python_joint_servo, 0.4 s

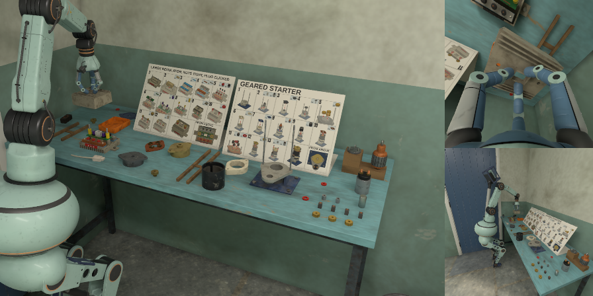R joints -20 7 101 -4 61 -66, 415 145 189, 1 1 -100, 5 100 1, 22, tips 0 -18 145, 17 9 145, -17 9 146. Torso joints 181. Base. Camera -931 -1087 783, 81 38 -44, 43 -90 1
arm.servo_j([-0.344, 0.131, 1.755, -0.071, 1.066, -1.150])
arm.gripper.move(0.022)
arm.move_thumb(0.000, -0.018, 0.145)
arm.move_index(0.017, 0.009, 0.145)
arm.move_middle(-0.017, 0.009, 0.146)
torso.move(0.181)
base.move(0.000, 0.000, 0.000)

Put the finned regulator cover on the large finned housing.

arm.servo_j([-0.209, -0.093, 2.064, -0.052, 0.982, -1.333])
arm.gripper.move(0.007)
arm.move_thumb(0.000, -0.007, 0.139)
arm.move_index(-0.003, 0.002, 0.135)
arm.move_middle(0.004, 0.002, 0.135)
